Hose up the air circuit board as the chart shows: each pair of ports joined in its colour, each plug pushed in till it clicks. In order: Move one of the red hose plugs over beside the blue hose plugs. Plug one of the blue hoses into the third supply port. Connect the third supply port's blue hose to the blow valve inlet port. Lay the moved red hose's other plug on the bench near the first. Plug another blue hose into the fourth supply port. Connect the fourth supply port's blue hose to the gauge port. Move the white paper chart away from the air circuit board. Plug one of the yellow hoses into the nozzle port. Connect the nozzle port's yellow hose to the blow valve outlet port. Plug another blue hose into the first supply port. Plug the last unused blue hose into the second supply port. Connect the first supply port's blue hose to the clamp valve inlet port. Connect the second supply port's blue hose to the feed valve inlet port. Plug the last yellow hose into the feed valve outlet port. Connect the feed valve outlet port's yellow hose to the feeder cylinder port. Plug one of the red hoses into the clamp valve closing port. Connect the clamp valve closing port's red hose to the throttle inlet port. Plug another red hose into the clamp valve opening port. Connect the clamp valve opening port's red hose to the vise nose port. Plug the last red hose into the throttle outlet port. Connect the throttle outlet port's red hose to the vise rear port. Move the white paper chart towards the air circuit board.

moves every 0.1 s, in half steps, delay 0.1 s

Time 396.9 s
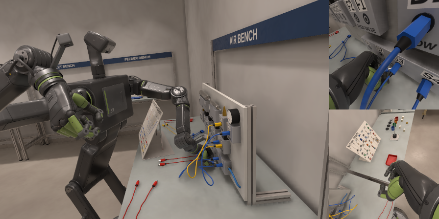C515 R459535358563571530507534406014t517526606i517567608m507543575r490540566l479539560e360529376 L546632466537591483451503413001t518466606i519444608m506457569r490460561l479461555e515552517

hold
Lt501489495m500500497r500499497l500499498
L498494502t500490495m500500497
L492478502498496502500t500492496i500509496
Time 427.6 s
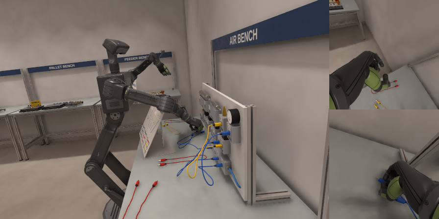C515 R548636590513595528597494474002t517532606i519553607m506543574r490540566l478539559e495562516 L510534695558572462481466408014t517473606i518433608m506457574r491459566l478461560e417532716

Rt500504501r500500501
Rt500502502m500500501l500500501
hold
Rt500505500
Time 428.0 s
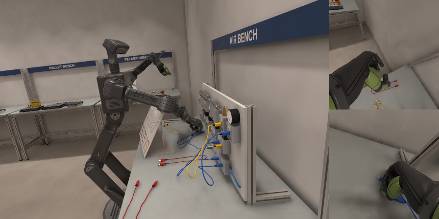C515 R547636590513595528597494474000t518537607i519551608m506543574r490540566l479539560e495562516 L510534695558572462481466408014t517473606i518433608m506457574r491459566l478461560e417532716

Rt500505500
Rt501506496i502494496m500500499r500500499l500500499
Rt502512491i503487491m500500497r500500497l501500497
R496500499t502510493i502489493
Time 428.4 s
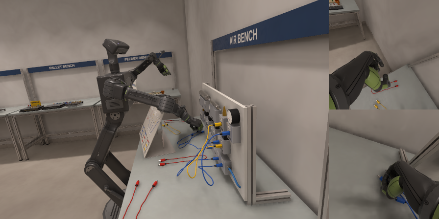C515 R547636590513595528597494474000t518541606i521551608m506543574r490540566l478539559e495562516 L510534695558572462481466408014t517473606i518433608m506457574r491459566l478461560e417532716

R496494499t502511493i501490493m500500497r500500497l501501497
R496486499t502513492i502488492m500500497r500500497l501500497
R498478499t503515490i503486490m500500497r500500497l501500498
R499472496t503517488i503484488m500500497r500500497l500500498
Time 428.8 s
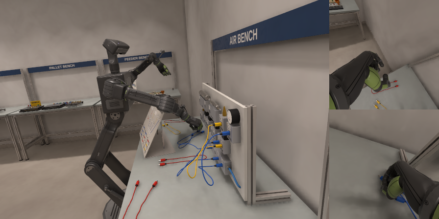C515 R547634591512595528597495475000t517541606i519550607m506543569r490540562l479539555e495561515 L510535695558572462481466408014t517473606i518433608m506457574r491459566l478461560e417532716

R499472496t504519486i504483486m500500497r500500497l500500498e505482495
R499474496t504521484i504481484m500500497l500500498e506482499
Rm500500497r500501497l500501498
Ri504481485m500500497
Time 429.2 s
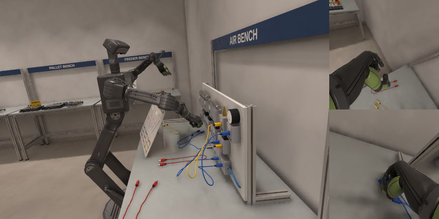C515 R547629590512595528597495475000t517541606i520550607m507543566r490540559l479539553e496558514 L510534695558572462481466408014t517473606i518433608m506457574r491459566l478461560e417532716

R498498500m500501498l500501499
Rr500501499l500501499
R493504487502502500500t504519487i504484487m500501500r500501500l500501500
R482514470502508501500t502507494i501496494m500500504r500499502l500500503
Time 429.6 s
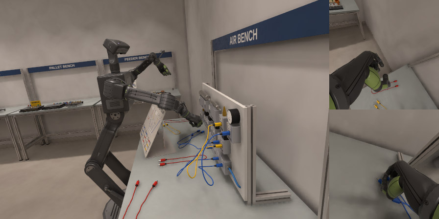C515 R547629591512595528597495475000t517541606i520550607m507544563r490541557l478541551e496559514 L510534695558572462481466408014t517473606i518433608m506457574r491459566l478461560e417532716

R478516464502508501500t501493500i499511499m500499508r500499506l501498507
R484512477t501487501i498516501m500499506l500499505
R491506490500502502500t500488502i498514502
Rt500492501m500500502r500500502l500500502
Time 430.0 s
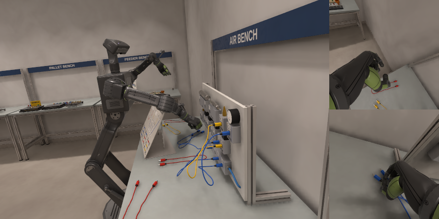C515 R544631586513595529595496471005t518533606i518561607m507543570r490540562l479540557e495560510 L509534695558572462481466408014t517473606i518433608m506457574r491459566l478461560e417532716

Rm500500504r500500502l501499502
R497504495t500499500
Rr500500502
Rl500500501
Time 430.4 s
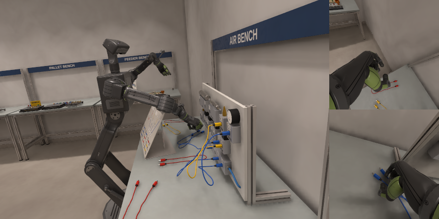C515 R544632585513595528595496470011t518528606i517566608m507543574r491540565l479539559e494561510 L510534695558572462481466408014t517473606i518433608m506457574r491459566l478461560e418532716

hold
R505508503
R517522510500504500500
R521534517500506502500
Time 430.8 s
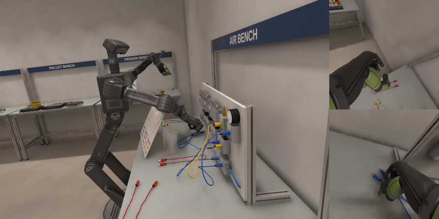C515 R546633586514595528595496469012t518528606i517566608m507543574r491540566l479539560e494561512 L509534694558572462481466408014t517473606i518433608m506457574r491459566l478461560e417532716

R502500499500500500500
hold
hold
hold
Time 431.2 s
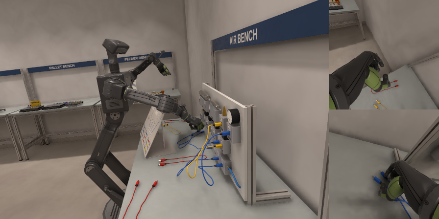C515 R547632586514595528595495469012t518528606i517566608m507543574r491540566l479539560e495561512 L509534695558572462481466408014t517473606i518433608m506457574r491459566l478461560e417532716

hold
R501500498
Re503492503
R500500498
Re508482508
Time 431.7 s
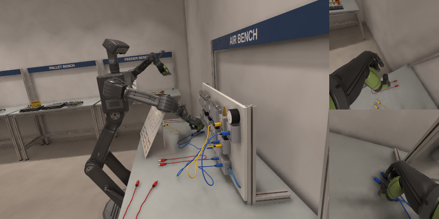C515 R547632586514595528595495469012t518528606i517566608m507543574r491540566l479539560e495560512 L510534695558572462481466408014t517473606i518433608m506457574r491459566l478461560e417532716

hold
hold
hold
hold
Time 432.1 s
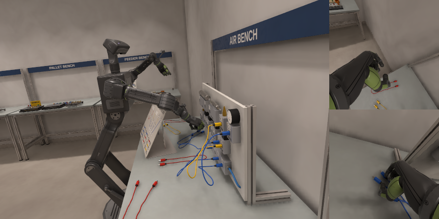C515 R547633586514595528595496469012t518528606i517566608m507543574r491540566l479539560e496558513 L510534695558572462481466408014t517473606i518433608m506457574r491459566l478461560e417532716

hold
R498500499
R498502499
R498502499
hold
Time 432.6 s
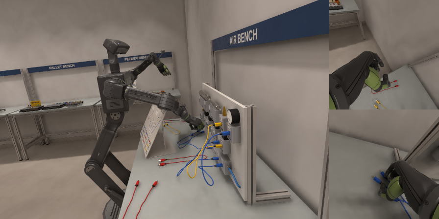C515 R547633586514595528595495469012t518528606i517566608m507543574r491540566l479539560e496558513 L510534695558572462481466408014t517473606i518433608m506457574r491459566l478461560e417532716

hold
R498498499
R498494500
R503494505
R507496511
R504502509
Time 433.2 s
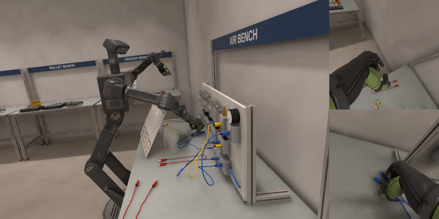C515 R548632586514595528595495468012t518528606i517566608m507543574r491540566l479539560e496558514 L510534695558572462481466408014t517473606i518433608m506457574r491459566l478461560e417532716

R499504504
R498504499
hold
hold
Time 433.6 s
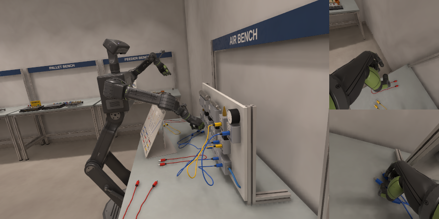C515 R549633588514595528595495469012t518528606i517566608m507543574r491540566l479539560e496559515 L510534695558572462481466408014t517473606i518433608m506457574r491459566l478461560e417532716

hold
Rt500505500i501495500
R496502499
hold
Ri500495500
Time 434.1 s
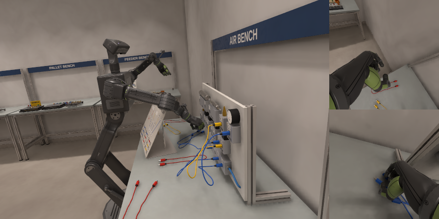C515 R548633588514595528595495468005t518533606i518562608m507543574r491540566l479539560e496559515 L510534695558572462481466408014t517473606i518433608m506457574r491459566l478461560e417532716

Rt500501500i500495500
R498498499t500497500i500495500
R498494499t500496500i501495500
R497488497i501495500
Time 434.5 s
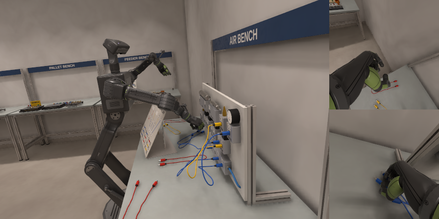C515 R548633588514595528595495469003t518531606i519556608m507543574r491540566l479539560e496559515 L510534695558572462481466408014t517473606i518433608m506457574r491459566l478461560e417532716

R497480497i501495500
R499474496t500504499i500498499l500500499
R500470498t501512495i501493494m500500498r500500498l500500498
R498470499t500505500i500499500m499500500r500500501l501500500e506480499 L497496497
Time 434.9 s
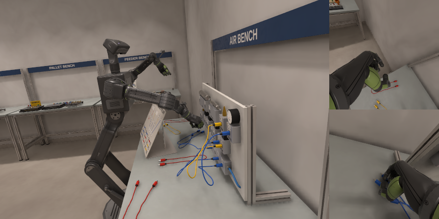C515 R548628588514595528595496469000t518534605i519551606m507543574r491540565l479539559e496557513 L510534695558572462481466408014t517473606i518433608m506457574r491459566l478461560e417532716

R498480499t500503501l500500501
Rt499502502l500500501
Rt500503501
Rt500505500m500500501
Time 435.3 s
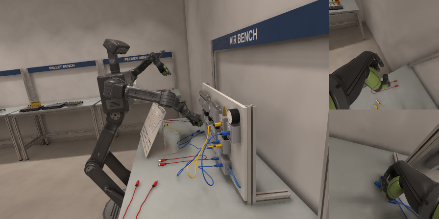C515 R548626588514595528595496469000t517538607i519551608m506543574r491540566l479539560e497555513 L510534695558572462481466408014t517473606i518433608m506457574r491459566l478461560e417532716

R497500497t500496500i499508500
R486518485500504502500t500489501i498515500
R476534477500506502500
R480530480
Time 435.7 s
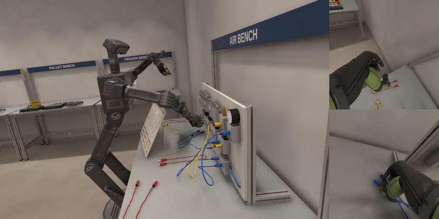C515 R546630585513595528594497466008t517530607i518564608m506543575r491540566l479539560e496557512 L510534695558572462481466408014t517473606i518433608m506457574r491459566l478461560e417532716

R491512490500502500500t500497499
Rt500499499
R496500499
R496500499
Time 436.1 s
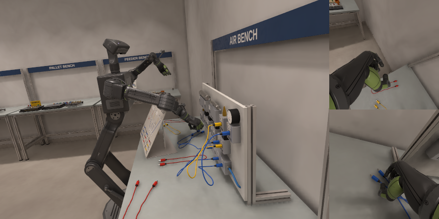C515 R545632584514595528594497465012t517528607i517566608m506543575r491540566l479539560e495558511 L510534695558572462481466408014t517473606i518433608m506457574r491459566l478461560e417532716

hold
hold
Re503492505
Re512472513
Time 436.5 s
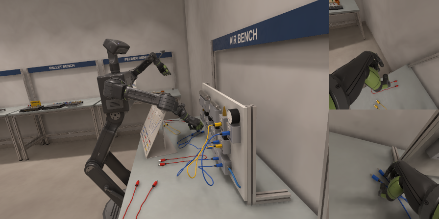C515 R545632584514595528594497466012t518528607i517566608m506543575r491540566l479539560e496558511 L510534695558572462481466408014t517473606i518433608m506457574r491459566l478461560e417532716

Re516458521
Re517450527
Re517446533
Re515442533
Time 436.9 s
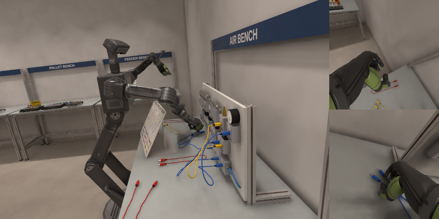C515 R545632584514595528594497466012t518528607i517566608m506543575r491540566l479539560e499548516 L510534695558572462481466408014t517473606i518433608m506457574r491459566l478461560e417532716

Re511446536
Re507460533
R500496498
hold
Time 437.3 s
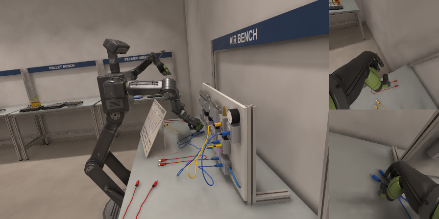C515 R545632584514595528594497465012t518528607i517566608m506543575r491540566l479539560e501539522 L510534695558572462481466408014t517473606i518433608m506457574r491459566l478461560e417531716

hold
hold
R500496502
R513498526e499522513
R523502548e496546526
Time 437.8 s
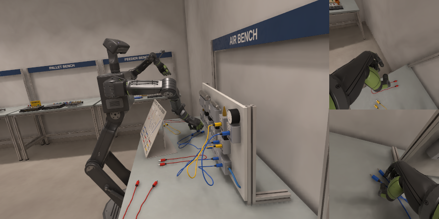C515 R545632585514595528594497465012t517528607i517566608m506543575r491540566l479539560e501541523 L510534695558572462481466408014t517473606i518433608m506457574r491459566l478461560e417532716

R520514546500502502500e492554527
R516518531e491550523
R506526515e491544513
R499522504e491536506
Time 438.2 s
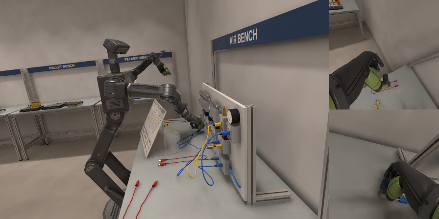C515 R550635594513595528594498465012t518528607i517566608m506543575r491540566l479539560e499552527 L510535695558572462481466408014t517473606i518433608m506457574r491459566l478461560e417532716

R496514501e492528502
R494506500e496520499
R486502503e496518499
R480500509e496514501
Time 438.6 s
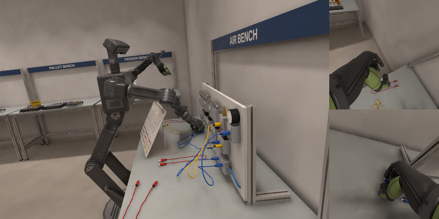C515 R549638595513595528594498465012t518528607i517566608m506543575r491540566l479539560e498556527 L510534695558572462481466408014t517473606i518433608m506457574r491459566l478461560e417532716

R476496510
R475496508
R490496501
R503498489
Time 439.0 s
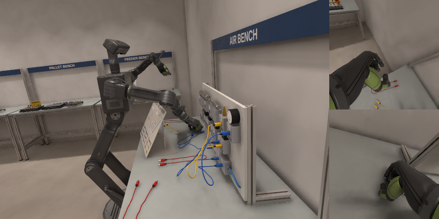C515 R545638597513595528594497465012t518528607i517566608m506543575r491540566l479539560e497557527 L510534695558572462481466408014t517473606i518433608m506457574r491459566l478461560e417532716

R507500478
R501500473
R494500477
R492500484
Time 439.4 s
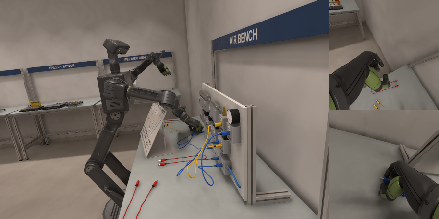C515 R546639593513595528594498465012t518528607i517566608m506543575r491540566l479539560e497557523 L510534695558572462481466408014t517473606i518433608m506457574r491459566l478461560e417532716

R494504491
R497506497
R498504499
hold
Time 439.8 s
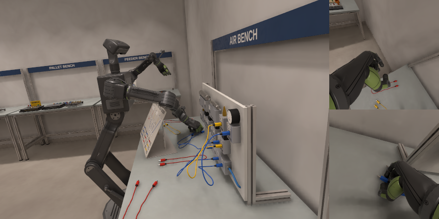C515 R545639591513595528594497465012t518528606i517566608m506543575r491540566l479539560e497558522 L510534695558572462481466408014t517473606i518433608m506457574r491459566l478461560e417532716

hold
hold
Rt500505501i501495500
hold
Ri501495500
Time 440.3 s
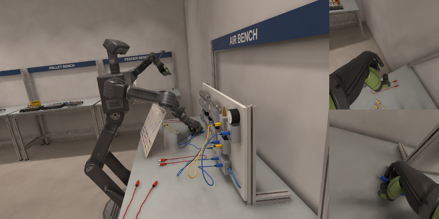C515 R545639591513595528594498465009t518530606i518564608m506543575r491540566l479539560e497558522 L510534695558572462481466408014t517473606i518433608m506457574r491459566l478461560e417532716

R499504496i500494499
Ri500494500
Rt500498500i500499499
Rt500506496i501493495m500500498r500500498l500500499
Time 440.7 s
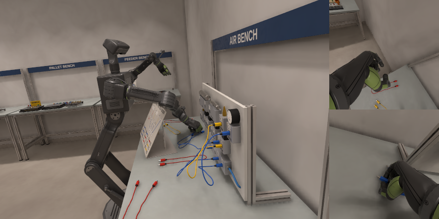C515 R545639591513595528594497465004t518532606i518559609m506543574r491540566l479539560e497558522 L510534695558572462481466408014t517473606i518433608m506457574r491459566l478461560e418532716

Rt501514492i503486490m500500497r500500497l501500497
Rt501521488i504481487
Rt502519490i504483490m500500497r500500497
Rt502520489i503482490m500500497r500500497l500500497
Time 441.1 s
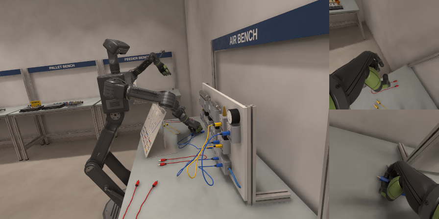C515 R545640591513595528594498465001t518534604i519557605m506543571r491540564l479539557e497558522 L510534695558572462481466408014t517473606i518433608m506457574r491459566l478461560e417532716

Rm500500497
R500500498m500500497r499500497
R500494498m500500497r499500497l501501498
R500488498
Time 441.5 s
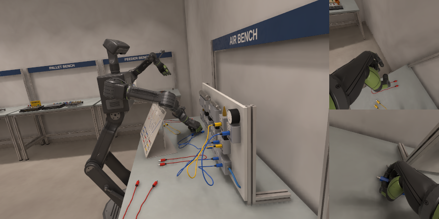C515 R545640591513595528594498465000t518535605i519557607m506543568r490540560l479539555e497558522 L510534695558572462481466408014t517473606i518433608m506457574r491459566l478461560e417532716

R500480498t503518489i503483489m500500497r500501497l500501498
R498474499t502514492i502486492m500500497l500500498e506480499
R498468499t502509495i501490496r500501497l500500498
R498470499t502508495i501492496m500501498r500501498l500501498
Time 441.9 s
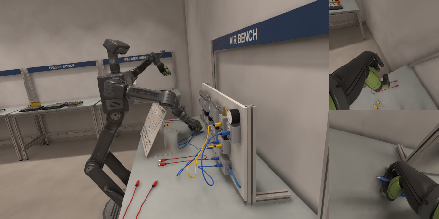C515 R545636591513595528594497465000t517535606i520557607m506543564r490541557l479540552e498554521 L510534695558572462481466408014t517473606i518433608m506457574r491459566l478461560e417532716

R498480499r500501499l500501499
Rm500502499r500502500l500501500
hold
R500498498
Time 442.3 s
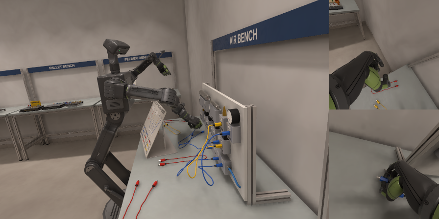C515 R545632591513595528594497465001t518535606i519557607m506544563r490542556l478541551e498553520 L510534695558572462481466408014t517473606i518433608m506457574r491459566l478461560e417532716

hold
hold
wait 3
R488478495499506502500t502506496i501493497
R474456488495512505500t501505497i500495498
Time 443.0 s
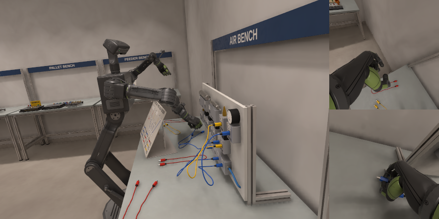C515 R544631591513595527593498463002t518535606i519557607m506545562r490543556l478541551e499552520 L510534695558572462481466408014t517473606i518433608m506457574r491459566l478461560e417532716

R452440475488518511500e507460496
R434434461484526519500t501505497e508448490
R429434448486530524500e505456486
R428440438486532526500t501506497e502460475
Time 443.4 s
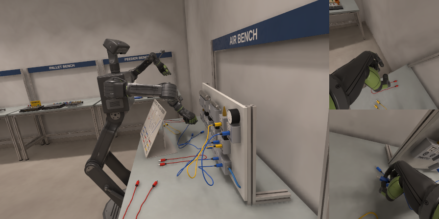C515 R532618584505598517585505448002t518534606i518558608m506545562r490543556l478541551e500543517 L510534695558572462481466408014t517473606i518433608m506457574r491459566l478461560e417532716

R434442428488532526500i501493497
R440448420490534525500t501507496
R447450413494534524500t501508496i502492497
R453452405498534523500i501492497
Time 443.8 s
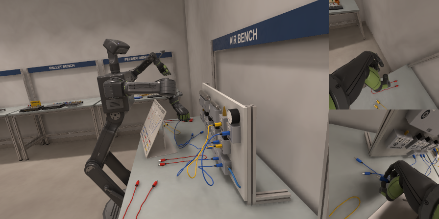C515 R519607567491599512568514428002t518534606i518558608m506545562r490543556l478541551e498537507 L510534695558572462481466408014t517473606i518433608m506457574r491459566l478461560e417532716

R461458398501534518500i501493497e473478418
R469464394502536516500e465478412
R478468390505534511500e453482405
R483476387506532509500t501507497e441488400 Le498500500
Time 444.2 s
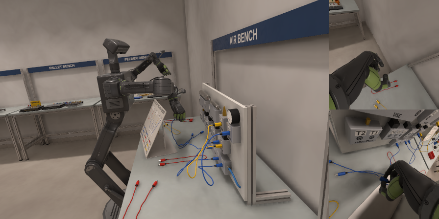C515 R512599546484597517546523414002t518534606i518557608m506545562r490543556l478541551e490533487 L510534695558572462481466408014t517473606i518433608m506457574r491459566l478461560e417532716

R493482384507530502500t501506497i501494498
R501490384507530496500t501505497i501495498
R508498386508526492500t500503498i500497499m500500501
R515506389507524488500m500499502r500500501l500500501
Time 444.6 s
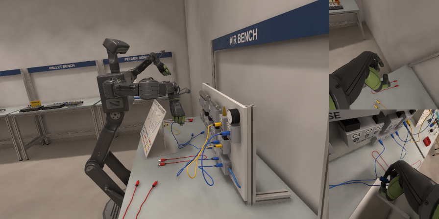C515 R512597522490596526527528408003t519534606i518558608m506545562r490543556l478541551e474533467 L510534695558572462481466408014t517473606i518433608m506457574r491459566l478461560e417532716

R522514391504522483500
R526522394501522479500m500499502r500499502l501500502
R530530399500520475500i501495498
R535536404496518470500t500504498
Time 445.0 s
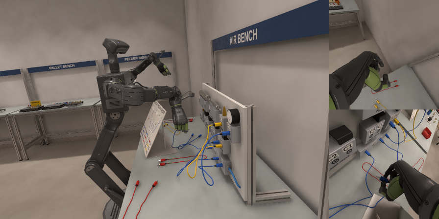C515 R519602499509595528516527405002t518534606i518558609m506544565r490542558l479541553e458535456 L510534695558572462481466408014t517473606i518433608m506457574r491459566l478461560e417532716

R539544410492516469500t500505498i501494497m500501499r499501499l500500499e464508482
R545550416490516468500i501493497
R549556425487518466500t501506497r500501498
R549560434485518467500t501507497i501493497m500500499l500500499
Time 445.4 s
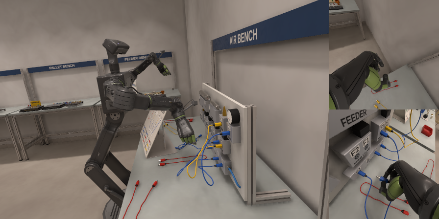C515 R529613480534592519509517402003t518534606i518558608m506545564r490543557l478541552e453538454 L510534694558572462481466408014t517473606i518433608m506457574r491459566l478461560e417532716

R547554451484516471500
R543542466486514477500
R534528481490510484500
R525516492495508489500
